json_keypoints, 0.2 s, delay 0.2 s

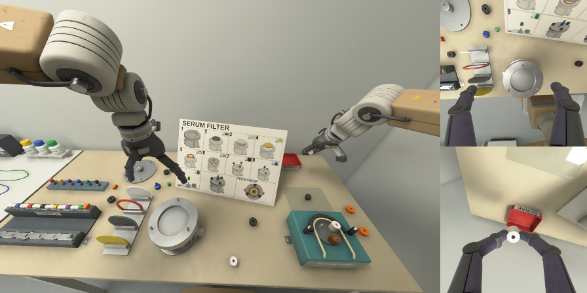R 596 -358 144, 47 -2 -88, -22 97 -13, 15, tips 0 -16 145, 0 15 145. L 363 190 230, 0 0 -100, 0 -100 0, 126, tips 0 75 146, 0 -74 147. Base. Camera 110 3 554, 78 4 -63, 4 -100 0
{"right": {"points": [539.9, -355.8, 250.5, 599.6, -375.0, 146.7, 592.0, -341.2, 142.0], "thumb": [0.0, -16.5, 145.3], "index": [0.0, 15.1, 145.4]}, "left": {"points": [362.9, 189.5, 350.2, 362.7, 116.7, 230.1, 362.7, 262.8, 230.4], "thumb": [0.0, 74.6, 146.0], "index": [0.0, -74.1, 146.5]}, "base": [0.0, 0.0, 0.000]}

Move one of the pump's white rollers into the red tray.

{"right": {"points": [595.0, -317.0, 207.8, 669.8, -330.3, 114.4, 669.0, -310.4, 113.1], "thumb": [0.0, 3.6, 136.0], "index": [0.0, -12.6, 131.1]}, "left": {"points": [362.9, 190.2, 349.9, 362.7, 117.2, 229.9, 362.7, 263.3, 230.0]}, "base": [0.1, 0.0, 0.000]}
